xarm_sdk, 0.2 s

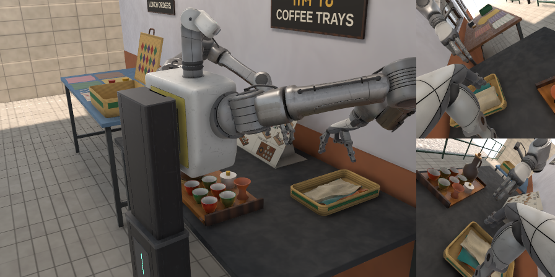R 511 -191 241, 1 1 -100, -9 100 0, 104, tips 9 -10 133, 26 112 135, 7 113 135, -11 43 71. L 478 80 233, -4 -1 -100, -7 100 -1, 104, tips 9 10 133, 26 -112 135, 7 -113 135, -11 -43 72. Base. Camera -579 -1065 828, 50 79 -36, 83 -55 -4
right.set_servo_cartesian([510.8, -191.0, 241.3, 179.7, 0.8, -174.7])
right.set_gripper_position(850)
right.move_thumb(8.7, -10.3, 133.0)
right.move_index(25.6, 112.0, 135.0)
right.move_middle(6.8, 112.6, 135.4)
right.move_ring(-10.8, 43.3, 71.1)
left.set_servo_cartesian([477.9, 80.3, 233.2, -179.3, -2.5, -176.2])
left.set_gripper_position(850)
left.move_thumb(8.7, 10.4, 132.7)
left.move_index(25.6, -112.2, 134.9)
left.move_middle(6.8, -112.9, 135.3)
left.move_ring(-11.0, -43.5, 71.6)
base.move(0.0, 0.0, 0.0)

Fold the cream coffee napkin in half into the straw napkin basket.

right.set_servo_cartesian([496.6, -198.1, 249.5, 179.9, 0.4, -172.7])
right.set_gripper_position(847)
right.move_thumb(9.2, -9.8, 133.0)
right.move_index(25.8, 112.6, 134.4)
right.move_middle(6.7, 112.3, 135.3)
right.move_ring(-10.8, 43.3, 71.2)
left.set_servo_cartesian([478.1, 80.6, 233.1, -179.4, -2.5, -176.2])
left.move_thumb(8.4, 9.8, 132.6)
left.move_middle(6.9, -113.0, 135.3)
left.move_ring(-11.0, -43.5, 71.5)
base.move(0.1, 0.0, 0.0)
